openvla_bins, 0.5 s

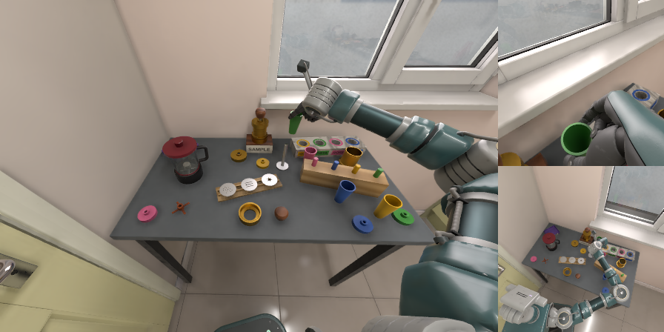R 184 -197 632, -39 14 91, 83 -39 41, 28, tips 15 17 125, 14 76 126, 7 44 72, -10 41 64, -21 40 58. Base. Head -13 44. Camera 518, 0 -72 -70

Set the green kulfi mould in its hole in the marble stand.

211 133 174 128 141 141 63 128 128 128 128 128 128 128 128 128 128 128 129 128 127 129 128 128 128 128 128
